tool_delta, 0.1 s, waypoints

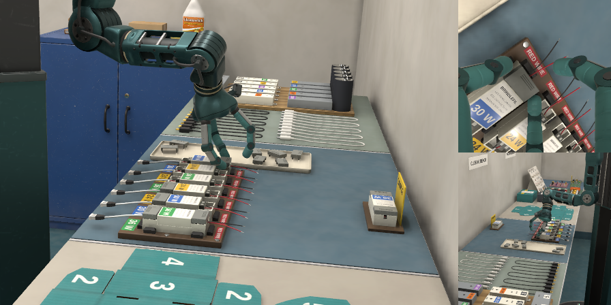R 26 410 1357, 37 93 -4, 36 -19 -91, 53, tips 0 -36 152, 28 16 151, -31 18 152. Base. Camera 462, 1 28 96, 100 -5 0

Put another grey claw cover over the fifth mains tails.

R503502491499500501503t500499500i503501500m498501500 B501500500
